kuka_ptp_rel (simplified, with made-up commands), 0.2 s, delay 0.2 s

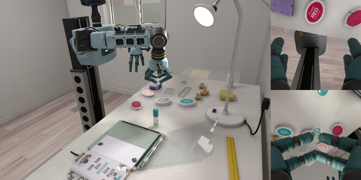R joints 110 51 -111 68 -61 90 -4, 540 -324 208, -9 26 -96, -95 -32 0, 7, tips 19 -11 110, 19 12 110, -19 7 108, -19 -7 108. L joints 86 5 -78 102 -91 102 7, 341 -69 194, 0 0 -100, 0 -100 0, 112, tips 19 66 131, 19 -66 131, -19 -66 131, -19 66 131. Torso joints 624. Camera 740 -1108 535, -34 84 -41, 94 35 -6

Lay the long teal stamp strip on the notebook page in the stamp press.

R: PTP_REL {A1 1.66, A2 3.10, A3 -0.18, A4 1.22, A5 -1.01, A6 -0.33, A7 6.29}
R: GRIP(0.0)
